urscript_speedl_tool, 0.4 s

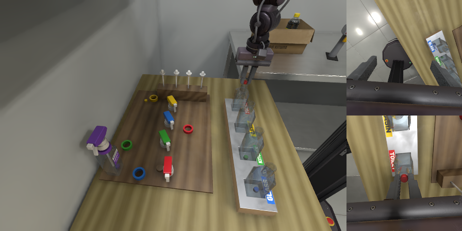R 274 378 569, 0 100 0, -99 0 12, 15. L 363 176 52, 0 100 0, -74 0 67, 110. Base. Camera 562, -1 70 71, 100 2 0

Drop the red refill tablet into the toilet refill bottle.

speedl(in_tool([0.001, -0.002, -0.001, 0.00, 0.00, 0.00]), a=5) # right
rq_move(186) # right
speedl(in_tool([0.000, 0.000, 0.000, 0.00, 0.00, 0.00]), a=5) # left
rq_move(0) # left
set_base([0.000, 0.000, 0.000])
